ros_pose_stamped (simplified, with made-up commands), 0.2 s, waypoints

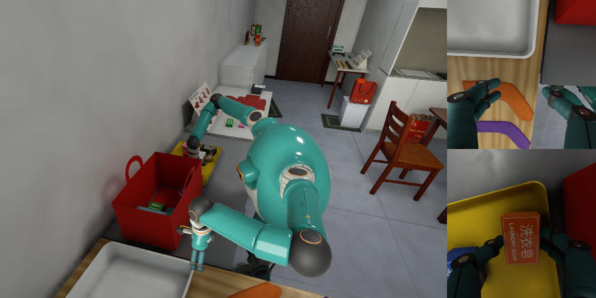R 382 -314 40, 0 0 -100, 56 83 0, 52, tips 0 -35 146, 12 34 147, -12 34 147. L 385 322 231, 0 0 -100, -40 -92 0, 68, tips 0 43 146, 12 -42 147, -12 -42 147. Base. Camera 410 779 986, -15 -81 -57, -99 16 3
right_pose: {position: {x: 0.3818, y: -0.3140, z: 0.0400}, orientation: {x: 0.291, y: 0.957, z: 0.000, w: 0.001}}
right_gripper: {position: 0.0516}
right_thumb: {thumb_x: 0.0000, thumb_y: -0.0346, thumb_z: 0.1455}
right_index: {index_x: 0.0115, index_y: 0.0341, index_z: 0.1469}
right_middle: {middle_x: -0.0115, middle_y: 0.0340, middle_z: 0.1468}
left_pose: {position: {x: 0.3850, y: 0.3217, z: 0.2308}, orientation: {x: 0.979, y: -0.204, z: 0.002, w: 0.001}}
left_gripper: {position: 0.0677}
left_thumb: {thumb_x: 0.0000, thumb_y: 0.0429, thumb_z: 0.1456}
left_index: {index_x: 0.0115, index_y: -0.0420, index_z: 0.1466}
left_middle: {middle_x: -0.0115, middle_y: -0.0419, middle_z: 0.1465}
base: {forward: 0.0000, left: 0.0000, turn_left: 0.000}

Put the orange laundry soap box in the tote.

right_pose: {position: {x: 0.3818, y: -0.3140, z: 0.0660}, orientation: {x: 0.297, y: 0.955, z: -0.001, w: 0.002}}
right_gripper: {position: 0.0374}
right_thumb: {thumb_x: 0.0000, thumb_y: -0.0237, thumb_z: 0.1435}
right_index: {index_x: 0.0115, index_y: 0.0253, index_z: 0.1449}
right_middle: {middle_x: -0.0115, middle_y: 0.0252, middle_z: 0.1447}
left_pose: {position: {x: 0.3850, y: 0.3214, z: 0.2308}, orientation: {x: 0.979, y: -0.205, z: -0.001, w: -0.001}}
left_gripper: {position: 0.0687}
left_thumb: {thumb_x: 0.0000, thumb_y: 0.0434, thumb_z: 0.1452}
left_index: {index_x: 0.0115, index_y: -0.0419, index_z: 0.1466}
base: {forward: -0.0001, left: 0.0001, turn_left: 0.000}
